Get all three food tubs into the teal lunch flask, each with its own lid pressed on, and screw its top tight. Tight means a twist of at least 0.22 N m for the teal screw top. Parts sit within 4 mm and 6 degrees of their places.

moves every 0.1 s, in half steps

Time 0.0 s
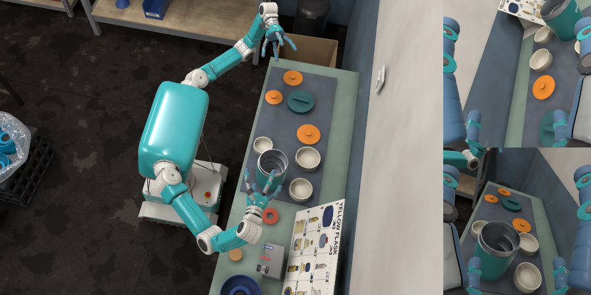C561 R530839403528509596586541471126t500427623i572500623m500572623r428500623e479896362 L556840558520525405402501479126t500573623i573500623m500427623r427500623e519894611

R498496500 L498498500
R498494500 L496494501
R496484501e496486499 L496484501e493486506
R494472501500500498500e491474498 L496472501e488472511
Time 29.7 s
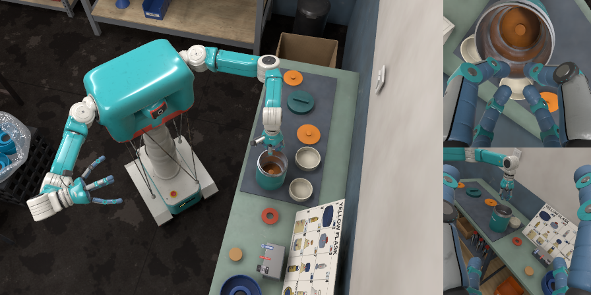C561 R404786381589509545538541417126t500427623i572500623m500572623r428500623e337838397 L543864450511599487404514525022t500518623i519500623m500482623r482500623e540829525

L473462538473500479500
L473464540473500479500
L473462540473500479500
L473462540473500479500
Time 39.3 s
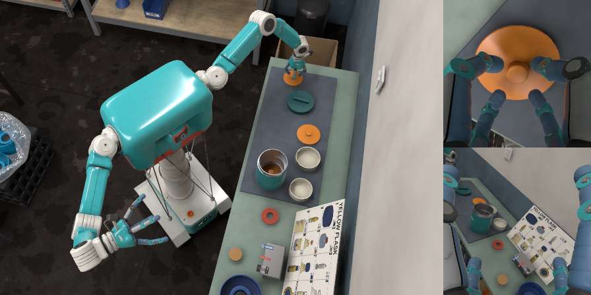C561 R441786349584509554546541421126t500427623i572500623m500572623r428500623e372838357 L586919591500600500598500479040t500527623i526500623m500473623r473500623e535815577

L496510499
L495520497e518506486
L497520496e521506483
L498516500
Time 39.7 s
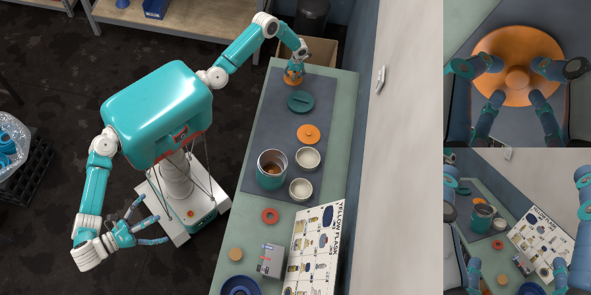C561 R441786349584510554546541421126t500427623i572500623m500572623r428500623e372838357 L585923590500600500598500479040t500527623i526500623m500473623r473500623e538816575

hold
hold
hold
Lt500496500i497500500m500503500r505500500
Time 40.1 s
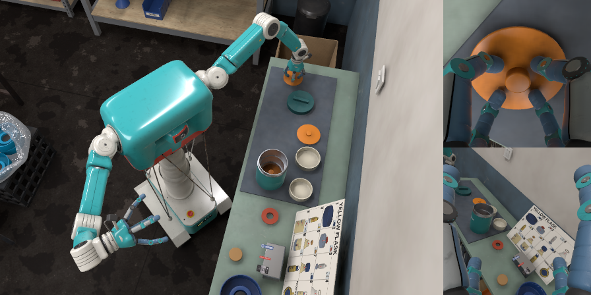C561 R441786349584509554546541421126t500427623i572500623m500572623r428500623e372838357 L585924591500600500598500479040t500527623i526500623m500473623r473500623e539816574

Li496500500m500504500
Lt500496500i496500500r505500499
Lt500496500i496500500m500504500r506500499
Lt500496500i496500500m500504500r505500500
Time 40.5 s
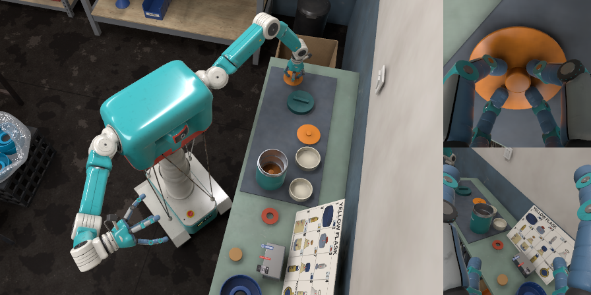C561 R441786349584509554546541421126t500427623i572500623m500572623r428500623e372838357 L585924591500600500598500479030t500521623i522500623m500478623r480500623e539816574

Lt500496500i496500500m500504500
Lt500496500i496500500m500504500r504500500
Lt500496500i495500500m500504500r505500500
L498494500t500501500i501500500m500504500r501500500
